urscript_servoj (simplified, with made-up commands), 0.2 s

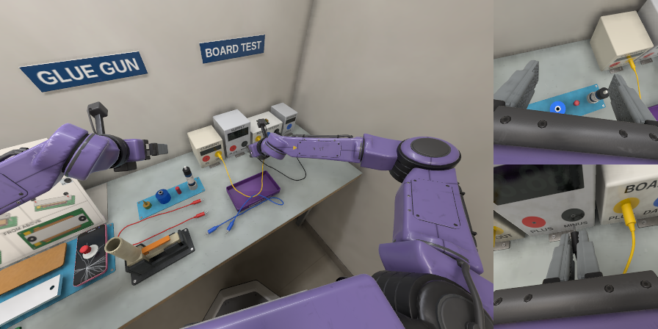R joints 102 49 66 104 38 45 51, 646 -155 843, 73 24 -65, 31 -95 0, 11. L joints 115 64 85 128 44 84 37, 533 188 1007, 74 -11 -67, -14 -99 0, 94. Torso joints 620. Base. Head -13 48. Camera 127 -18 1334, 65 -15 -74, -23 -97 0
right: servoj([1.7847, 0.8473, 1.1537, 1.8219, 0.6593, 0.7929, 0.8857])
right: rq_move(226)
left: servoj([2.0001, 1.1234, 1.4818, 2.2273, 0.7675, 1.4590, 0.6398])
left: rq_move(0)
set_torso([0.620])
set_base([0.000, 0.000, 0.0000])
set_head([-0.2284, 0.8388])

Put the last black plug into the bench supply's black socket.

right: servoj([1.7833, 0.8408, 1.1546, 1.8129, 0.6653, 0.7915, 0.8823])
right: rq_move(255)
set_base([0.000, 0.000, 0.0001])
